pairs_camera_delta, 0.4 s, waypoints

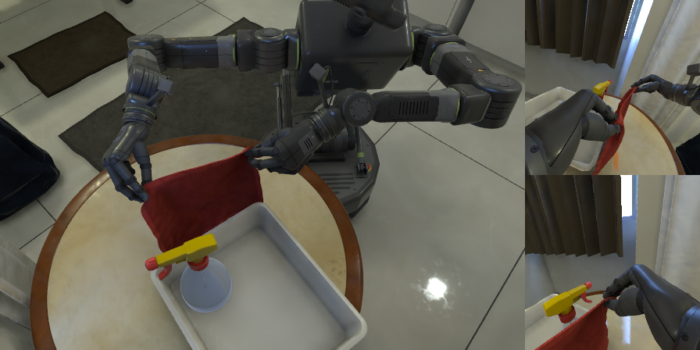R -229 36 755, 35 93 15, -66 35 -66, 0, tips 15 38 125, 25 48 125, 8 50 127, -10 43 56, -22 42 51. L -20 -42 809, -81 17 56, 33 -66 67, 0, tips 14 -38 126, 23 -48 125, 7 -50 126, -10 -43 56, -22 -42 51. Camera 1581, 0 -57 -82

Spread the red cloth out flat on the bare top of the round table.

R: position x=-23 y=-12 z=+56 rotation rx=-0.4 ry=-0.7 rz=+2.4 thumb thumb_x=+2 thumb_y=+19 thumb_z=-8 index index_x=-3 index_y=-8 index_z=-3 middle middle_x=-3 middle_y=-11 middle_z=-6 ring ring_x=-1 ring_y=-1 ring_z=+0 little little_x=+1 little_y=-1 little_z=+1 | L: position x=-21 y=-8 z=+54 rotation rx=-0.7 ry=+1.9 rz=+3.3 thumb thumb_x=+2 thumb_y=-21 thumb_z=-8 index index_x=-2 index_y=+8 index_z=-4 middle middle_x=-1 middle_y=+8 middle_z=-4 ring ring_x=+0 ring_y=+0 ring_z=+0 little little_x=+0 little_y=+0 little_z=+0
